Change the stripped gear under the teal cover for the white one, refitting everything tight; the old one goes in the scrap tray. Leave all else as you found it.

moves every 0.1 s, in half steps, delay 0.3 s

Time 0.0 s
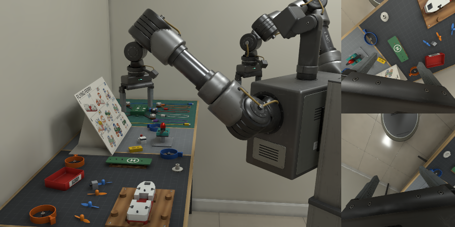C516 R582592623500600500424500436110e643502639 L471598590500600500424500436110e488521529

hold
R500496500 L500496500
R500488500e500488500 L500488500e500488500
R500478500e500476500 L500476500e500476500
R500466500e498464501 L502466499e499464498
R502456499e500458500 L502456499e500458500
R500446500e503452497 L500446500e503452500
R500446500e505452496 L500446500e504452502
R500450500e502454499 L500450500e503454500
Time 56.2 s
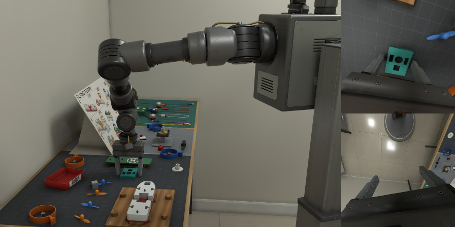C516 R625542624500600500404500472110e687452615 L464658572500600500400500508073e461543531

L506408517
L512402534
L517414551e498470519
L525438572
L531462589
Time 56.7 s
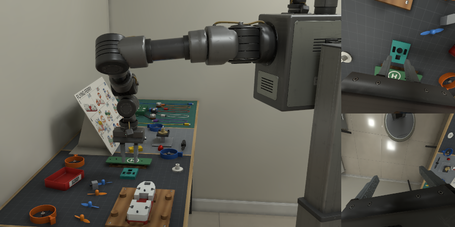C516 R625542624500600500404500472110e687452615 L465640575500600500400500508034e460537525

L535484603
L537494611
L539500612
L541500611e532502611
L542498613e540498614
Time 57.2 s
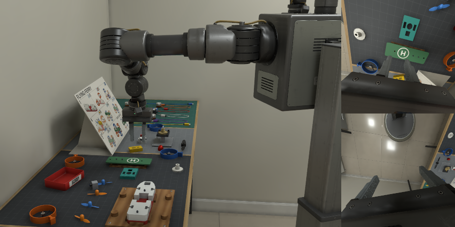C516 R625542625500600500404500472110e687451615 L473631599500600500400500508034e462534546

L539498612
L540500614
L539502612
L538500615
L537502613
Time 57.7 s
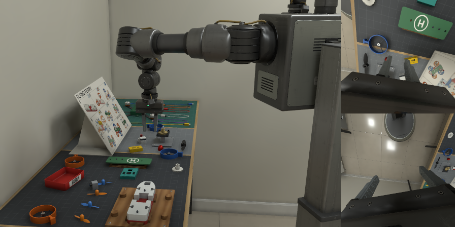C516 R625542625500600500404500472110e687451615 L483631627500600499400500508034e473535574

L536514605
L531526589
L522538560
L512544534
L501544511
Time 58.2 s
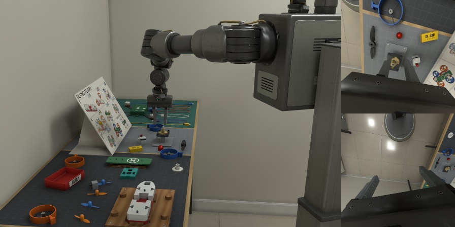C516 R625542625500600500404500472110e687451615 L493634654500600499400500508034e494540599

L496534502
L497522499
L500514500
L501506502
L500502500
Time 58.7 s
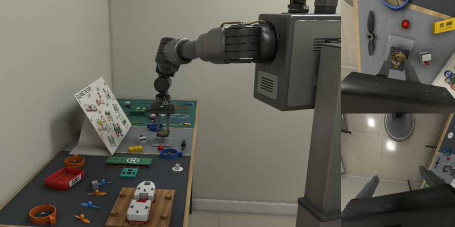C516 R625542624500600500404500472110e687451615 L494643659500600500400500508034e503547604

hold
L499500498500500500466
L500500500
hold
hold
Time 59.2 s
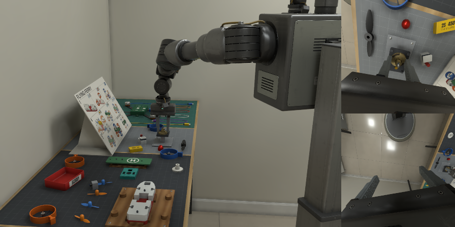C516 R625542625500600500404500472110e687451615 L494644659500600500400500508034e503548604

hold
hold
L500488500
L500474500
L500448500e479456492
L500434496
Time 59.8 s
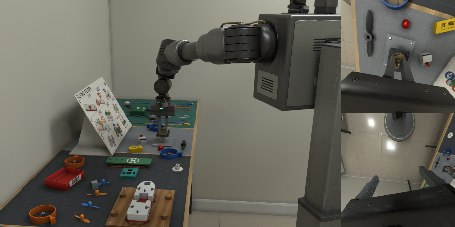C516 R625542625500600500404500472110e687451615 L494644659500600500400500508017e503548604

L490436474
L481456445
L467476416
L460490395
L455496386
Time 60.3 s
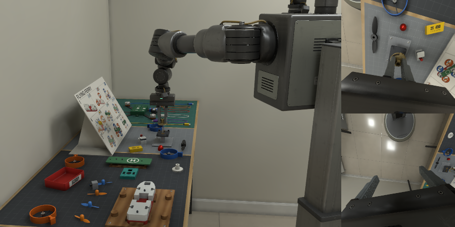C516 R625542625500600500404500472110e687451615 L493631656499600500400499509017e497539601

L457498385e426488398
L460500386e436486397
L463500387
L462500390
L456500388
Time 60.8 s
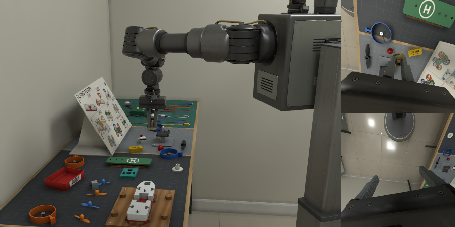C516 R624542624500600500404500472110e687451615 L481629626500600500400500508017e472534572

L448500390
L444500394
L433500403500500500500
L423500415
L409500423
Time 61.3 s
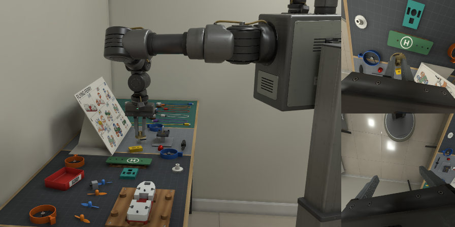C516 R624542624500600500404500472110e687452615 L469629598500600500400500508017e462533544

L402500433
L396500438
L395500441
L396500443e500494482
L396500443
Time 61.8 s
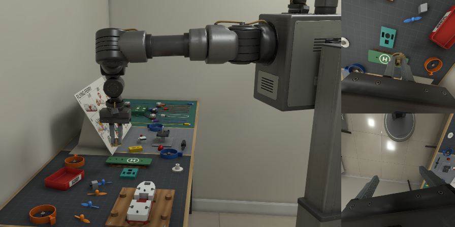C516 R625542624500600500404500472110e687451615 L446629579501600500400501509017e460533526

L394498444
L398504442
L406518449
L417536455
L439554469
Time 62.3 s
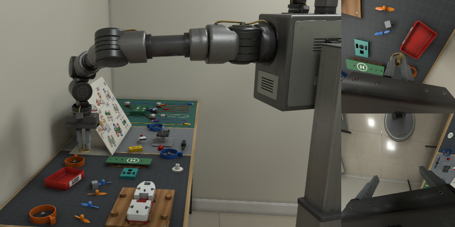C516 R625542624500600500404500472110e687451615 L420629564501600501400501509017e460534526

L463564482
L482558491
L494542496
L500522500
hold
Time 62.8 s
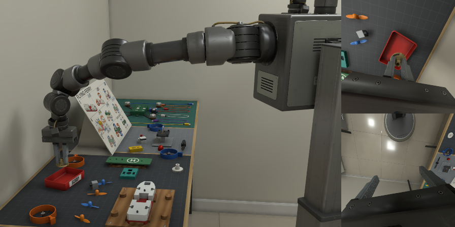C516 R624542625500600500404500472110e687451615 L406641556500600500400500509017e462543538

hold
hold
L500500500
hold
hold
L509518500
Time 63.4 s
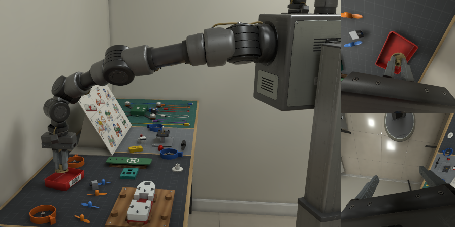C516 R625542625500600500404500472110e687451615 L405644556500600500400500509017e463549542

L516536501
L513546500
L506544499e509530509
L502534499e509526509
L500518500500500500517
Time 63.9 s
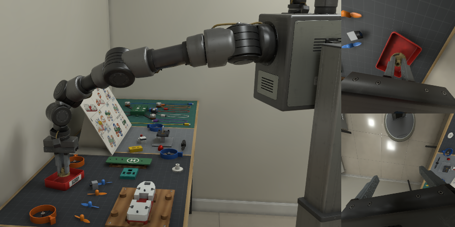C516 R625542624500600500404500472110e687451615 L408650556500600500400500509017e464552541

L500506500
hold
hold
hold
hold
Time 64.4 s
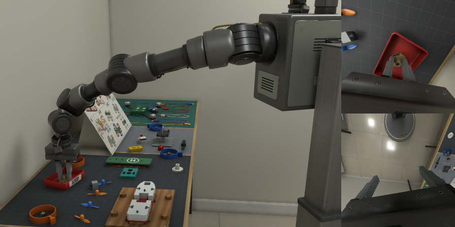C516 R625542625500600500404500472110e687451615 L408655556500600500400500509029e465556543

hold
hold
hold
L500484500
L503462501
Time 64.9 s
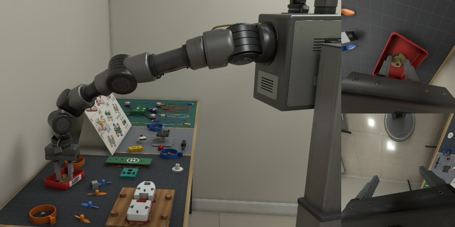C516 R625542625500600500404500472110e687451615 L408655556500600500400500509034e465556543

L510434502
L520414506500502500500
L537410509500504500500
L557420513500506500500
L577446519500506500500
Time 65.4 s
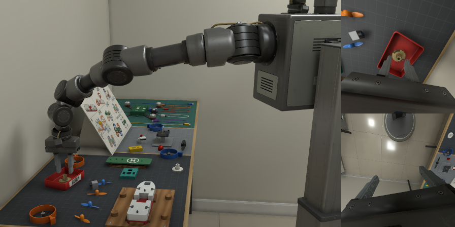C516 R624542625500600500404500472110e687451615 L409644557500600500400500509034e461544535

L591470524499506498500
L601488528499506498500
L610496532499508498500
L614502531501508497500
L616502530501508497500
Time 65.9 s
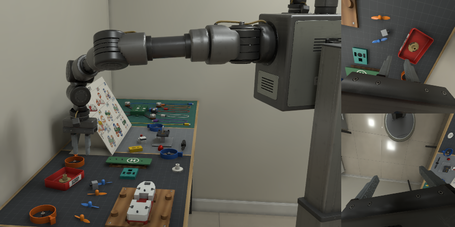C516 R625542624500600500404500473110e687451615 L426631561499600500401499514034e460535520

L616502530499508498500
L614502531499508498500
L616502532499508498500e497498530
L614502531501508497500e495498540
L614502531501508497500e497498554
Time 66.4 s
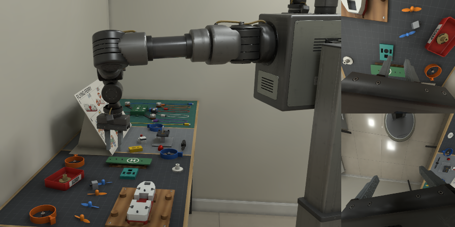C516 R625542624500600500404500472110e687451615 L458631569499600500402499522034e461534516

L613500529499508498500e499508564
L614500531499508498500e501508577
L611506530500508500500e506508592
L601518528500508500500e509512595
L591532524499508498500e517526593
